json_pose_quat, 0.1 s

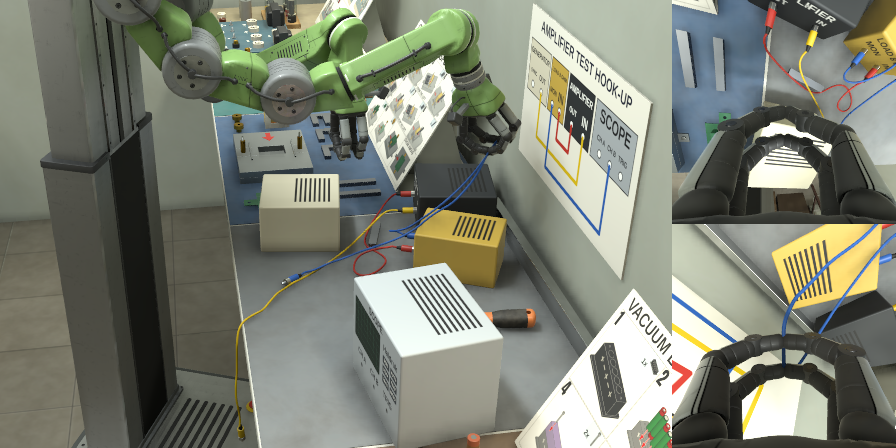R 678 46 244, 35 15 -92, -88 38 -28, 0, tips 18 -6 130, 18 5 130, -18 5 130, -18 -6 130. L 374 140 156, 9 -15 -98, 52 -84 18, 0, tips 18 6 142, 18 -4 143, -18 -4 142, -18 5 142. Base. Camera 806 -1637 1014, -22 84 -49, 97 25 0
{"right": {"position": [0.678, 0.046, 0.244], "rotation": [0.191, -0.557, 0.807, -0.040], "gripper": 0.000, "thumb": [0.018, -0.006, 0.130], "index": [0.018, 0.005, 0.130], "middle": [-0.018, 0.005, 0.130], "ring": [-0.018, -0.006, 0.130]}, "left": {"position": [0.374, 0.140, 0.156], "rotation": [0.086, 0.958, 0.273, 0.024], "gripper": 0.000, "thumb": [0.018, 0.006, 0.142], "index": [0.018, -0.004, 0.143], "middle": [-0.018, -0.004, 0.142], "ring": [-0.018, 0.005, 0.142]}, "base": [0.000, 0.000, 0.000]}

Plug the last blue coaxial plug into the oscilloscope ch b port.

{"right": {"thumb": [0.018, 0.003, 0.124], "index": [0.018, -0.009, 0.121], "middle": [-0.018, -0.008, 0.122], "ring": [-0.018, 0.009, 0.121]}, "left": {"thumb": [0.018, -0.001, 0.139], "index": [0.018, 0.008, 0.137], "middle": [-0.018, 0.006, 0.137], "ring": [-0.018, -0.005, 0.137]}}
